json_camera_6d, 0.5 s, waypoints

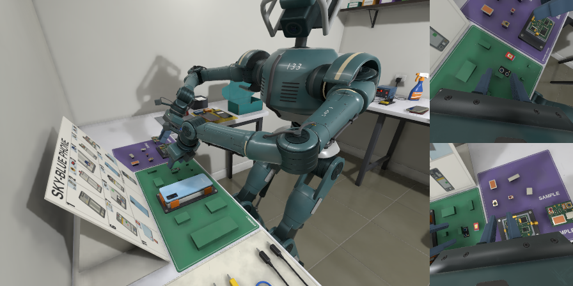R -224 -17 875, -49 86 14, -45 -39 80, 22. L -147 73 768, -41 57 71, 65 -36 67, 40. Base. Camera 454, -2 -89 -45
{"right": {"position": [-0.224, -0.017, 0.875], "rotation": [-0.742, -0.333, -0.581, -0.453, -0.389, 0.802], "gripper": 0.022}, "left": {"position": [-0.147, 0.073, 0.768], "rotation": [-0.634, -0.740, 0.227, 0.654, -0.356, 0.667], "gripper": 0.040}, "base": [0.000, 0.000, 0.000]}

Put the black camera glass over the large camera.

{"right": {"position": [-0.224, -0.017, 0.875], "rotation": [-0.742, -0.333, -0.581, -0.453, -0.389, 0.802], "gripper": 0.022}, "left": {"position": [-0.156, 0.079, 0.797], "rotation": [-0.434, -0.820, 0.372, 0.859, -0.251, 0.446], "gripper": 0.040}, "base": [0.000, 0.000, 0.000]}
